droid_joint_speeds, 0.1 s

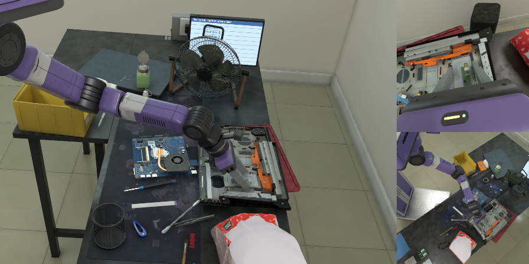R joints -21 44 85 89 152 58 -27, 864 -336 37, 46 -40 -80, -66 -75 0, 56. Torso joints 463. Camera -12 -923 1020, 58 53 -62, 71 -70 7

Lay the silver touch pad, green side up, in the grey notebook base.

[-0.01, -0.01, 0.01, 0.01, 0.01, -0.01, 0.00, 0.38, 0.000]
